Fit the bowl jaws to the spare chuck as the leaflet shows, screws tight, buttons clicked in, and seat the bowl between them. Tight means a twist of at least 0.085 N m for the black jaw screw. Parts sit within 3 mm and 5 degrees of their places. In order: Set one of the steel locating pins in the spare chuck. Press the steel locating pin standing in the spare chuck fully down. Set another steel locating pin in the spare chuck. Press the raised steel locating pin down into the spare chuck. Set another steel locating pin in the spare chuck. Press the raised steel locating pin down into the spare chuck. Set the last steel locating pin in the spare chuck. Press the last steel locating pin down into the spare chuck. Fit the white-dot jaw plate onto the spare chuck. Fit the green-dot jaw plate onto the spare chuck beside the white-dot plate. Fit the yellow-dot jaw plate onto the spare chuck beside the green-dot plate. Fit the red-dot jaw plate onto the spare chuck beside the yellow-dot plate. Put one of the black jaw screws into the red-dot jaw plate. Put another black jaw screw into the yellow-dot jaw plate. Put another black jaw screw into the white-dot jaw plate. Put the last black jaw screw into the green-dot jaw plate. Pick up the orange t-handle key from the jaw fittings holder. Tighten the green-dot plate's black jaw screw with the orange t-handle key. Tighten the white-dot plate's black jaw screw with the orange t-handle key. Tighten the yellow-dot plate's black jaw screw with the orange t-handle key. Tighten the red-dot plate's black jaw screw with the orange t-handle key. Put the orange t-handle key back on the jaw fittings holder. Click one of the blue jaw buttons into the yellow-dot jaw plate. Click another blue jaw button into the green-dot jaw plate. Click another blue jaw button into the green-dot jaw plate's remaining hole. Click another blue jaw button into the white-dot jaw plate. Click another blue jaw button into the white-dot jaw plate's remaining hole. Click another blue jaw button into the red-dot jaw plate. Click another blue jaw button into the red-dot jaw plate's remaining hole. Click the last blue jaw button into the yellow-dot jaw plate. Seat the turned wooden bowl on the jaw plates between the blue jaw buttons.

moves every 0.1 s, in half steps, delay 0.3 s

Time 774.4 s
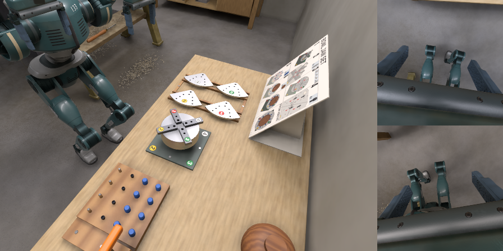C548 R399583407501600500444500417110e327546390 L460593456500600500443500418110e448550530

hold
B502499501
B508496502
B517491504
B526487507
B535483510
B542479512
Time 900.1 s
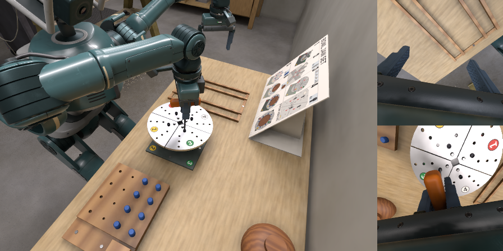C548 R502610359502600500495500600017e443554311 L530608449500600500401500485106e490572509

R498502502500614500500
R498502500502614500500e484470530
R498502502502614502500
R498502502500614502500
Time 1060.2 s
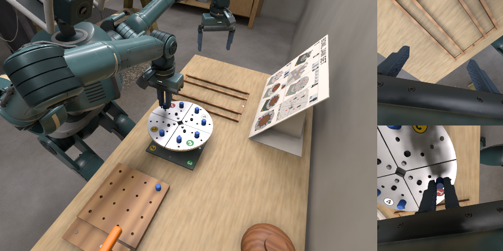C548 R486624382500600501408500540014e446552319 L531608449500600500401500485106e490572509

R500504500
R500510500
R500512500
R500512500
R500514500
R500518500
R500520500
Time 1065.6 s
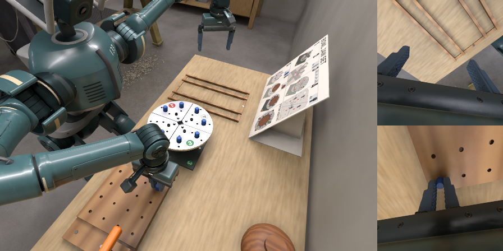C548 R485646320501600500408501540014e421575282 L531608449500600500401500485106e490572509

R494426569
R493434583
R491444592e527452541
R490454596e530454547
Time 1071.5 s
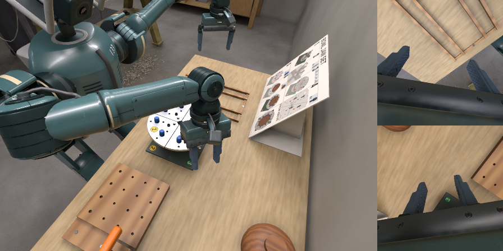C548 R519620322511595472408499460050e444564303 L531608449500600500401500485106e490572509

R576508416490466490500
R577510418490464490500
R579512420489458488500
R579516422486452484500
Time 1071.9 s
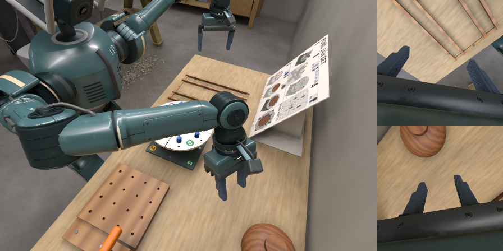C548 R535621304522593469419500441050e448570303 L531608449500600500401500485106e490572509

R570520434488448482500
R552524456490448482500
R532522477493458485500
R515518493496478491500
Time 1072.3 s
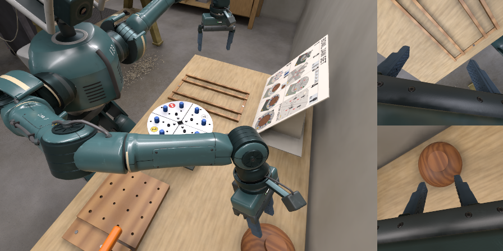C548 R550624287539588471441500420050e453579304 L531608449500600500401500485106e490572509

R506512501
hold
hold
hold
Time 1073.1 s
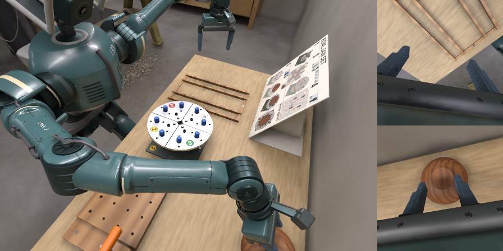C548 R556629283552583478461500408052e452586300 L531608449500600500401500485106e490572509

R502504500
R511522494
R520540488
R518550488
R513548493
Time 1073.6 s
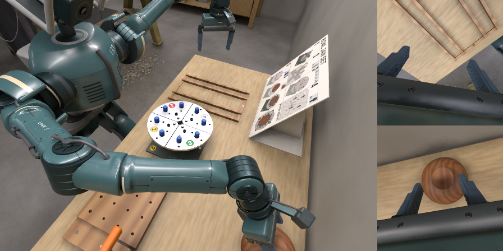C548 R556629283552583478461500408066e452586300 L531608449500600500401500485106e490572509

R505530495
hold
R500500500
hold
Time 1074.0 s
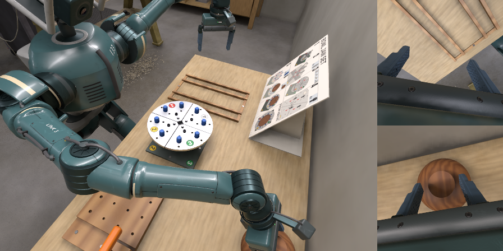C548 R559638281552583478461500408066e456592303 L531608449500600500401500485106e490572509

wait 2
R500500500500500500460
R500500500500500500460
R500500500500500500460
R500500500500500500460
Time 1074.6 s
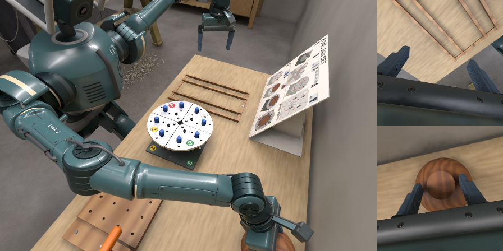C548 R560639280552583478461500408066e456592303 L531608449500600500401500485106e490572509

R500500500500500500490
R500500500500500500490
R500488500500500500490
R500470500
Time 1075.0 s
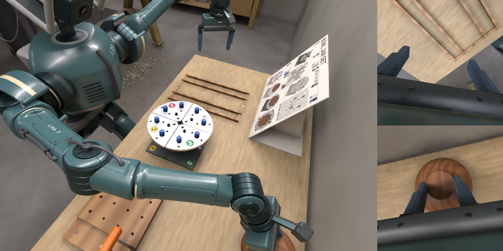C548 R560639280552583478461500408048e456592303 L531608449500600500401500485106e490572509

R496452509
R485442524
R470438543e462444475
R456442563
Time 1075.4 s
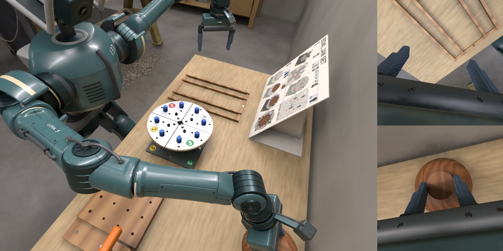C548 R560635281552583478461500408047e456591303 L531608449500600500401500485106e490572509

R448450574
R445456579
R444460581
R444462583
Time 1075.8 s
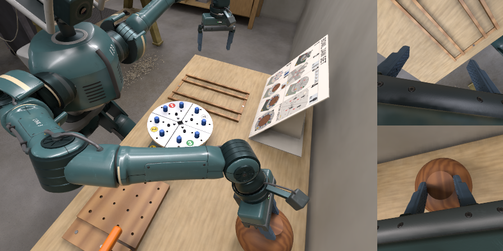C548 R553623291552582478461500408047e450581299 L531608449500600500401500485106e490572509

R445464585502500500500
R445466587e472458504
R443468586
R443472586500500500500
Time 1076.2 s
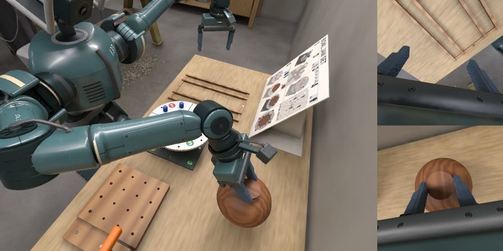C548 R541615308552582478461500408047e441572296 L531608449500600500401500485106e490572509

R443474588
R443474588
R443474588
R443478588500500500500e494462528
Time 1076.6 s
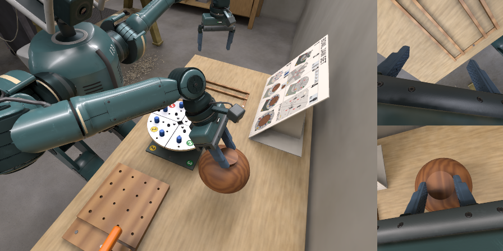C548 R529609325552582478461500408047e436564297 L531608449500600500401500485106e490572509

R441480588e497460533
R441482588e500464537
R441486588e502466538
R443492588e503468544
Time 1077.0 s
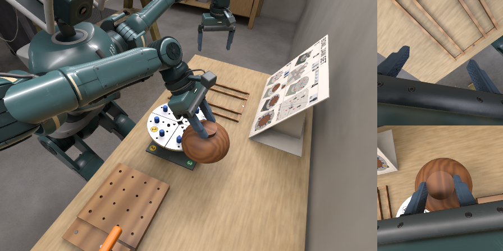C548 R517604344553582478461500408047e435557301 L531608449500600500401500485106e490572509

R449498578
R460512560500500500500
R475520536
R489524517
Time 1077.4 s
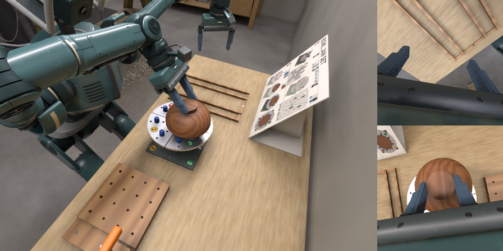C548 R504602362552582478461500408047e435549309 L531608449500600500401500485106e490572509

R499518504
hold
hold
R500500498
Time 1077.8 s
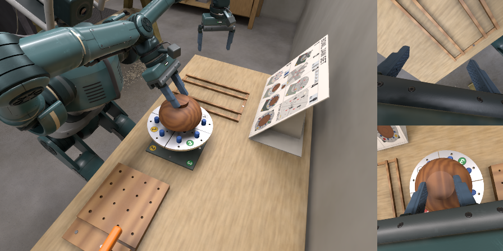C548 R499606369552582478461500408047e436547314 L531608449500600500401500485106e490572509

hold
hold
R500502500502500502500
R500506498
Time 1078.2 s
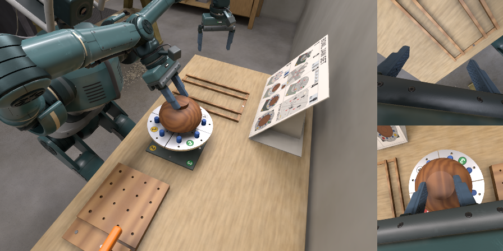C548 R500607368552582478461500408047e437547314 L531608449500600500401500485106e490572509

R502508498500500502500
R500510500
R500508502
R500508500
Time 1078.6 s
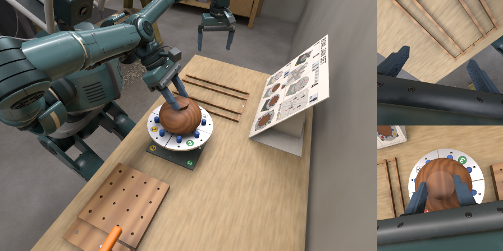C548 R500607368552583479461501408047e437548314 L531608449500600500401500485106e490572509

R500510500
R500510500
R500512500
R500512500
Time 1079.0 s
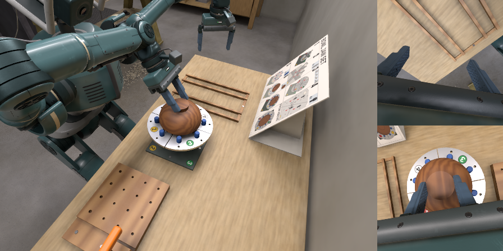C548 R500609368551583479461500408047e438548314 L531608449500600500401500485106e490572509

R500512500
R500510500
R500510500
R500508500
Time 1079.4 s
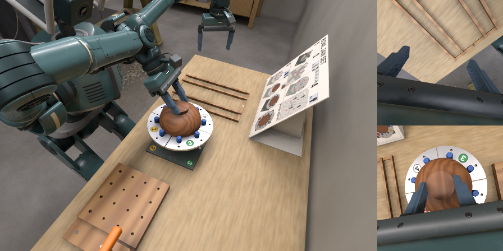C548 R500612368551583479461500408047e439549314 L531608449500600500401500485106e490572509

R498508500
hold
hold
R500500500
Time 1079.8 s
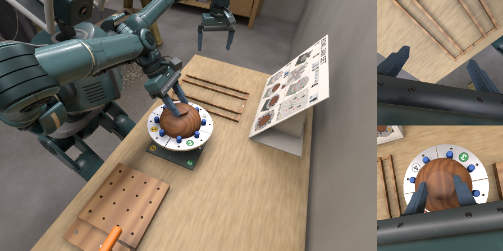C548 R500614368551583478461500408047e440550314 L531608449500600500401500485106e490572509

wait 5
R500500500502500500522
hold
hold
hold
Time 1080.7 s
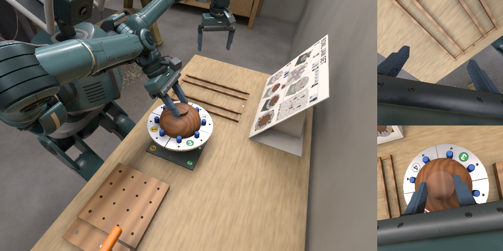C548 R500614368551583478461500408047e440550314 L531608449500600500401500485106e490572509

hold
hold
R500494500
R500476500
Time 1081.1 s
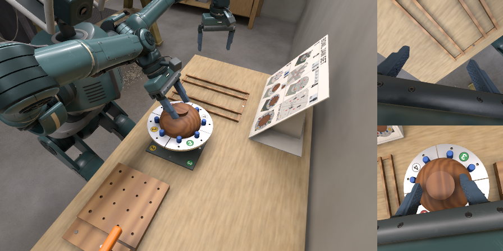C548 R500614368551583479461501408069e439550313 L531608449500600500401500485106e490572509

R498458498
R494448493
R486448483
R472444463
R456448446
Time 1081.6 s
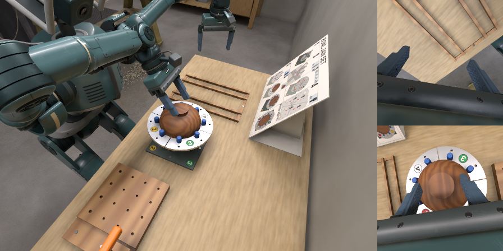C548 R500609368552583479461501408069e438549313 L531608449500600500401500485106e490572509

R447456436
R445466432500500502500e427510444
R447474432e425516446
R452484439
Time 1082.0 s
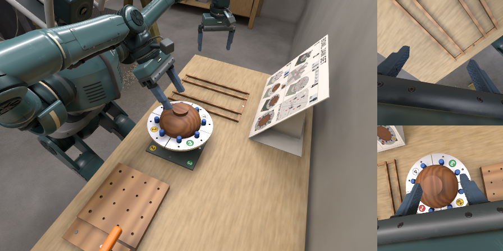C548 R494598361552583479461501408069e429548307 L531608449500600500401500485106e490572509

R464490456
R478494474
R492498490
hold
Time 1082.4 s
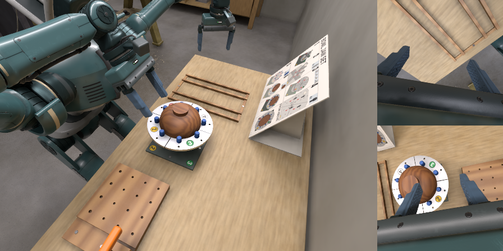C548 R483592347552583479461501408069e414551295 L530608449500600500401500485106e490572509

hold
R500500500
hold
hold
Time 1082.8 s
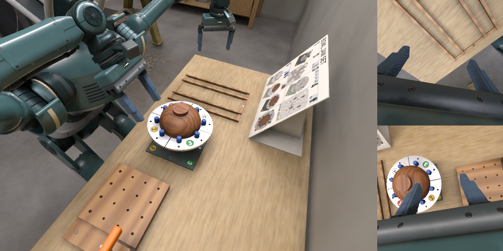C548 R480591344551583479461501408069e411553292 L531608449500600500401500485106e490572509

hold
hold
hold
hold
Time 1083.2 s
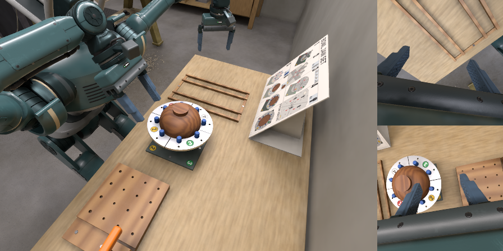C548 R480591344551583479461501408069e411553293 L531608449500600500401500485106e490572509

hold
hold
hold
hold
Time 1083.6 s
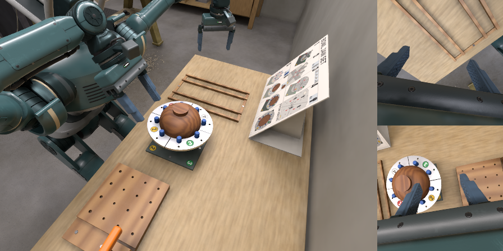C548 R480591344551583479461501408069e411553293 L531608449500600500401500485106e490572509

done
